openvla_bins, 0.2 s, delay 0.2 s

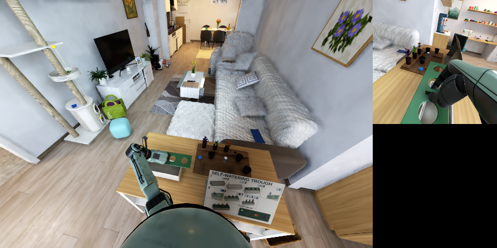R -149 241 915, 15 36 92, 96 16 -22, 0, tips 19 42 148, 22 68 150, 8 54 76, -14 51 67. Base. Camera 995, 0 -71 -70

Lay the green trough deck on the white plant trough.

106 138 132 128 128 128 0 128 128 128 128 128 128 128 128 128 128 128 128 128 128 128
